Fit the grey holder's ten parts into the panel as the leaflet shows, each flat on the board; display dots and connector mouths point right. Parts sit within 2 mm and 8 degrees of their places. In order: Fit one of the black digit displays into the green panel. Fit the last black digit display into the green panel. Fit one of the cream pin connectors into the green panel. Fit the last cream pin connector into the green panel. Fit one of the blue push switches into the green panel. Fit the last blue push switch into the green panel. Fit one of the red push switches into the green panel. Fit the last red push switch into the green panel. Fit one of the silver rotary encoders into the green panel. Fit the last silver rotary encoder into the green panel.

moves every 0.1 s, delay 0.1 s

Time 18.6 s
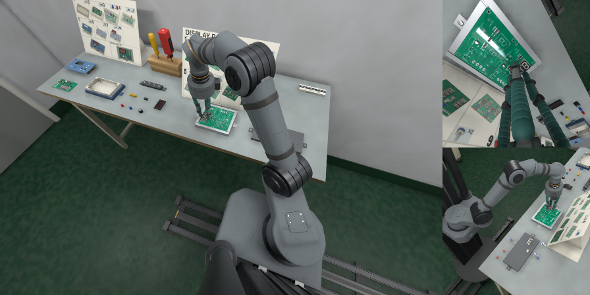C562 R480649377500600500466500406030e513559332

hold
R500503500
hold
R500503501500499500500
hold
R499503501500500500500
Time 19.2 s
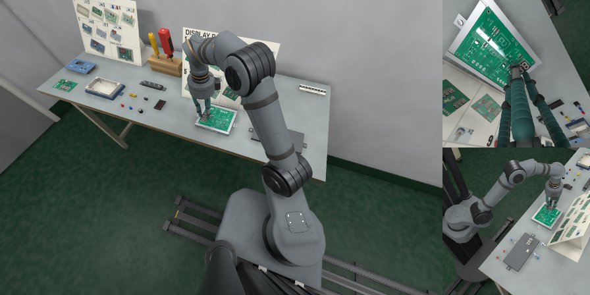C562 R480649377500600500466500406030e513559332

R499503500500501500500
R500503499
hold
R501503500500499500500
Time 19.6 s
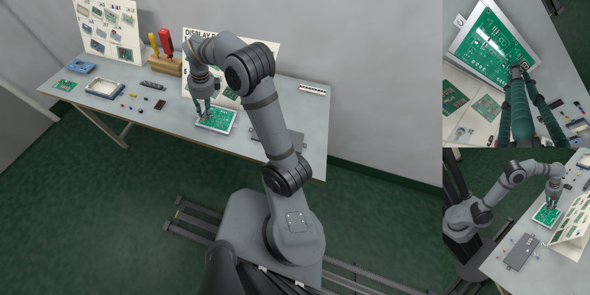C562 R480649377500600500465500406030e513559331

hold
R500503500500500499500
hold
hold
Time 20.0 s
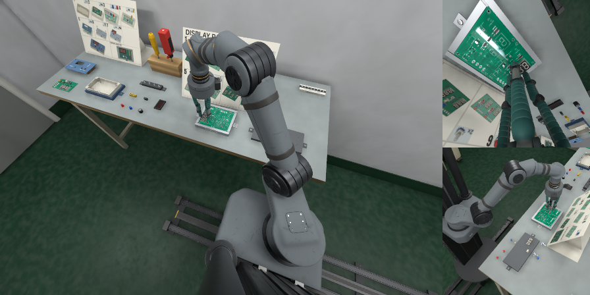C562 R480649377500600500465500406030e513559331

hold
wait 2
R500503501500501500500
hold
R499502501500500500500
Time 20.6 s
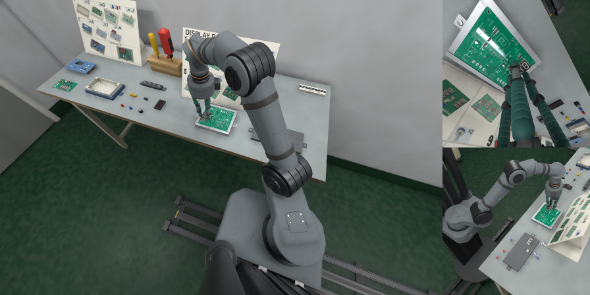C562 R480649377500600500465500406030e513559332

R499502500500498500500
hold
R500502499500500500500
R501500499500501500500
